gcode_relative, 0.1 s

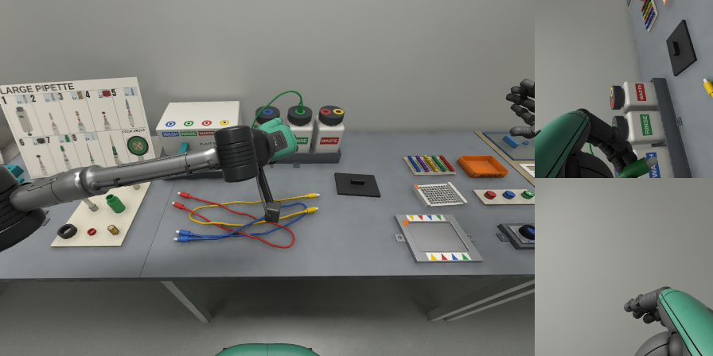R 469 -454 364, 50 86 8, 82 -50 29, 96, tips 15 -12 123, 21 106 124, 4 106 125, -13 107 122, -28 104 102. L 501 -4 231, 64 27 -72, -47 88 -10, 8, tips 15 -34 124, 23 -58 126, 7 -57 125, -10 -43 56, -22 -42 51. Base. Head 0 43. Camera 108 0 566, 68 0 -73, 0 -100 0

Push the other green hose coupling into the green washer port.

T2 G91 G1 X0.0 Y0.0 Z0.0 A0.0 B0.0 C0.0 S0.0
M100 (base) 3.0 28.8 0.0
